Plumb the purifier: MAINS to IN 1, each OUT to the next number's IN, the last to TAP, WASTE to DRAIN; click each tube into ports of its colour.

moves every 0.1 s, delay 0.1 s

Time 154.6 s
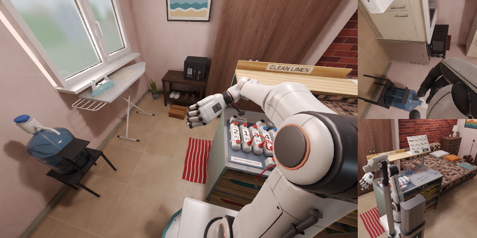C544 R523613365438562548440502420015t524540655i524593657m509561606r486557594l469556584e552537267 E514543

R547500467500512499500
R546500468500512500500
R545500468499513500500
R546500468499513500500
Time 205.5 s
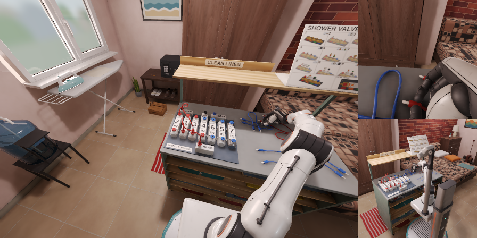C544 R670675422465590526557499582000t525550655i527578656m509563590r486559581l469559573e606589307 E514543

hold
hold
R499499499
hold
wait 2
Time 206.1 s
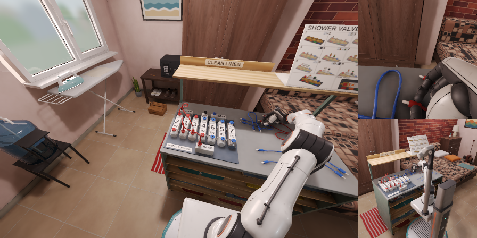C544 R670674422465590526557499582000t525550655i527578657m509564589r486560579l469559572e606588307 E514543

Rr500501500
Rt501509496i501492496m500499502r500500501l500500501
Rt500503498i500501498m500499507r500497504l501499502
Rt499495500i498509500m499499511r500498508l501498506
Rt499493500i498511500m499499514r500498512l501497510
Rt499492501i498510501m500497507
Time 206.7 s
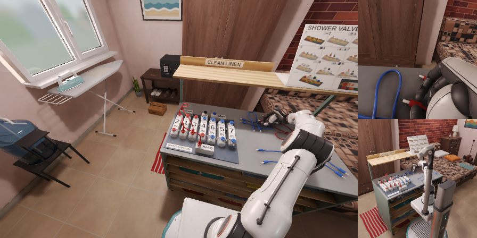C544 R670675422465590526557499582005t525547654i525586656m509562600r486558588l470557579e606588307 E514543

Rt499494500i499504500m500499505r500499506l500499505
Rt500495501i500501500m500500502
Rl501500501
hold
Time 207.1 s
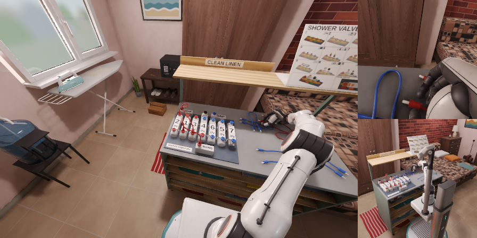C544 R670675422465590526557499582012t524542654i525590657m509561605r486557594l469556584e606588307 E514543

hold
R499497498t500500501
R500495496
R501491494
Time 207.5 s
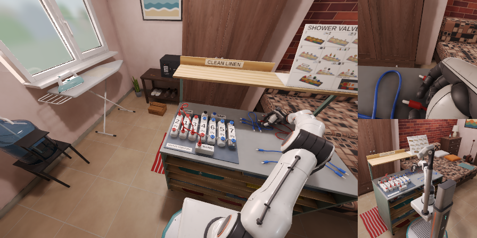C544 R670674421465590526557499582013t525542655i525590657m509561605r486557594l470556584e606588306 E514543

R501488493t500501500
R501486493t500502499
R501487493
R501489495
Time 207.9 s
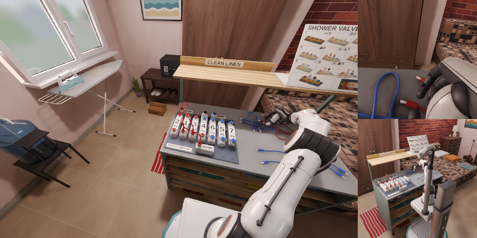C544 R671669418465590526557498582011t525543655i525590657m509561605r486557594l470556584e605584304 E514543

hold
hold
R499498500t500499500i500501500
R500490504501499500500t499493500i499506500
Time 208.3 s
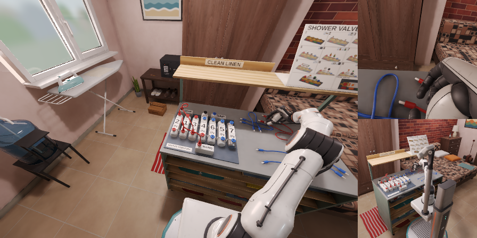C544 R671668418465590526557498582011t525543655i525590657m509561605r486557594l470556584e605584304 E514543

R502482508501498499500t498488502i498511501
R504475512501497499500t496485511i497515511
R504475515502497499500t497486517i498511517
R503489511t499491515
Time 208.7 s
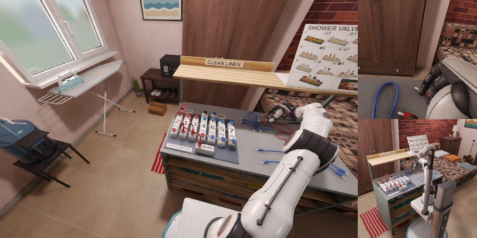C544 R673659423465590526554496584036t521527666i522607668m509562605r486557594l470556584e606589306 E514543

R501506506i500505507
R500514502t501496504
R500512500t500499501
R499507499t500501500
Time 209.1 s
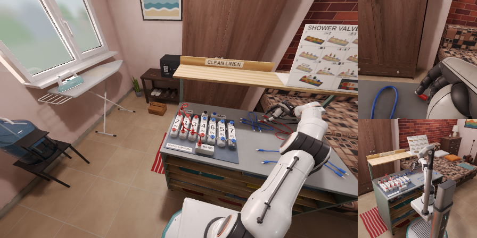C544 R673663425465590527553496584044t522521675i522612675m509562605r486557594l470556584e607592307 E514543

hold
Rt500499500
hold
hold
R500502500
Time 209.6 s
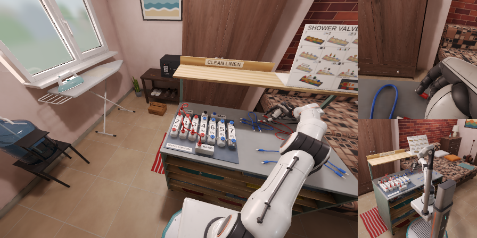C544 R673664425465590527554496584044t522521674i522612675m509562605r486557594l470556584e607592308 E514543

R501504501
R500506501
R499505501
R499503500
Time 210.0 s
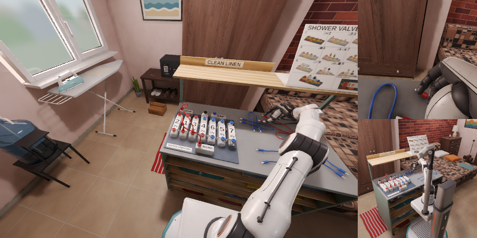C544 R674666426465590527554496584044t522521674i522612675m509562605r486557594l470556584e608595308 E514543

hold
hold
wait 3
R499501499
R499503499
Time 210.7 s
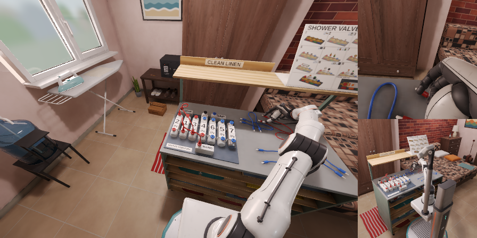C544 R674667426465590527554496584044t522521674i522612675m509562605r486557594l470556584e608595308 E514543

R499505499
R499504500
R499503499
R499502499t498500500
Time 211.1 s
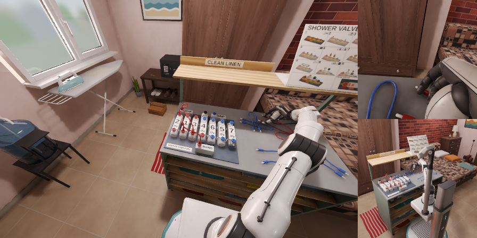C544 R674669426465590527554496584044t522521674i522612675m509562605r486557594l470556584e608596308 E514543

R499499499t498501500
Rt497501500
Rt497501499
Rt497502499
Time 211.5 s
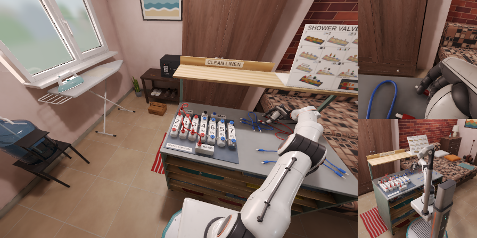C544 R674669426465590527554496584043t520523674i522612675m509562605r486557594l470556584e608596308 E514543

Rt497503499
Rt498503499
R498499498t498504498
R496498495t499504498
R494497491t499504498
R492497487t503498501
